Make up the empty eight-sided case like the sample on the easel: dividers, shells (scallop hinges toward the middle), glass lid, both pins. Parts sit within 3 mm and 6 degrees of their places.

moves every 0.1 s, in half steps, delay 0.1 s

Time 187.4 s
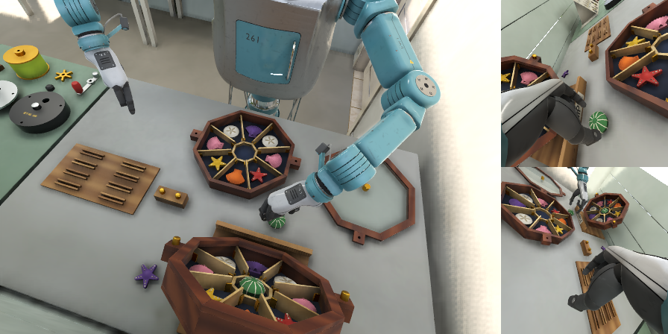C557 R426621378500600500551500414033t515513625i515580625m506543574e390566465 L528643309500600500596500530036t515488624i515419625m506456574e601593365

L500530500
L502524501
L500514500
L500506500
hold
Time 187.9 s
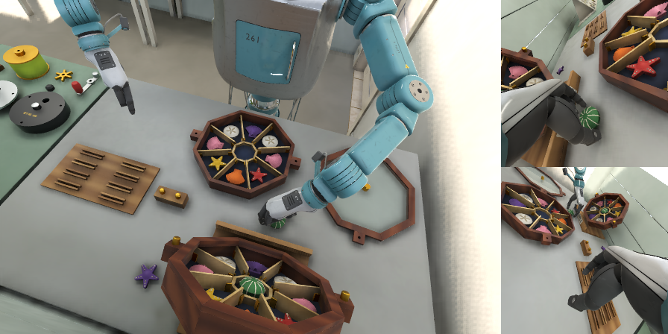C557 R426621378500600500551500414033t515513625i515580625m506543574e390566465 L528649309500600500596500530036t515488624i515419625m506456574e600596366

hold
Lt500495500i500505500
L500500500498500499500
Lt500495500i500505500
Lt500496500i500505500
Lt500496500i500505500
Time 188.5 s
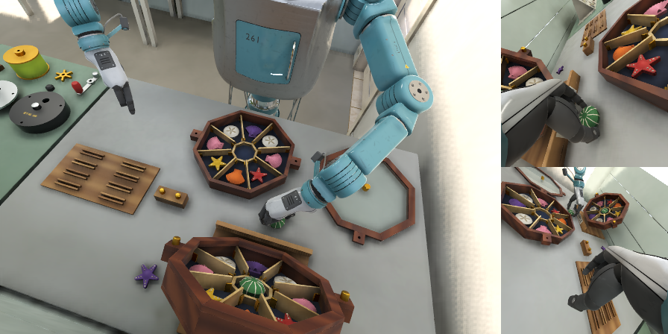C557 R426621378500600500551500414033t515513625i515580625m506543574e390566465 L528649309500600499596500530028t515483624i515425625m506456574e600596366

Lt500501500i500501500
Lt501497500i501504500
Lt501494499i501506499m500500497
hold
L500500500502500501500t500492499i500507499m500500497
Lm500500497
L500496500m500500497
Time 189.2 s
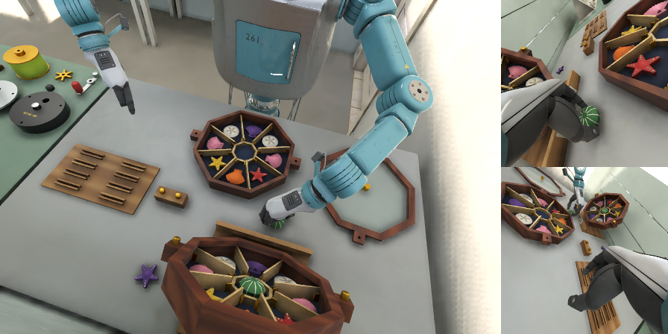C557 R426621378500600500551500414033t515513625i515580625m506543574e390566465 L528649309500600500596500530026t515482624i515426625m506456570e600596366

L500474500500498500500i501507499m500500497
L498448503500496500500
L493424520500492500500m500500497
L484416541500490500500e532456497
L471442571500490500500e532468501
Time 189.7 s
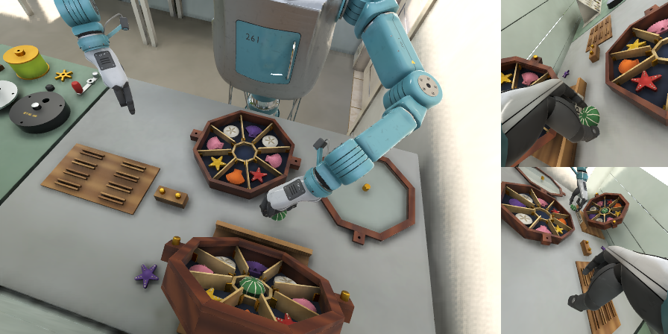C557 R426621378500600500551500414033t515513625i515580625m506543574e390566465 L527635313500600500594500534026t515482624i515426625m506456566e605589365

L459476597500490500500
L454494608502492501500
L454498611502492501500
L454502611503490500500
L454502611503490500500
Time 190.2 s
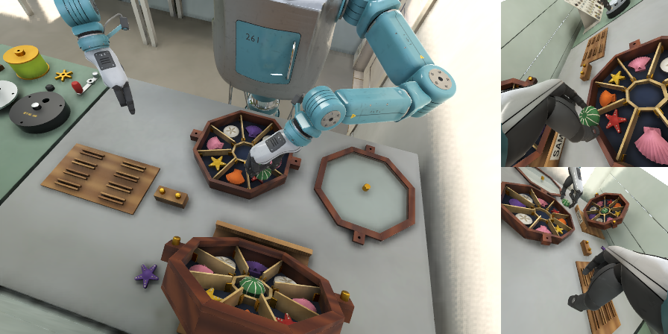C557 R426621378500600500551500414033t515513625i515580625m506543574e390566465 L515632341500600500591500542026t515482624i515426625m506456565e608589366

L455506606500492500500
L461512596500492500500
L472524567502494501500
L484532538502496501500
L494524515
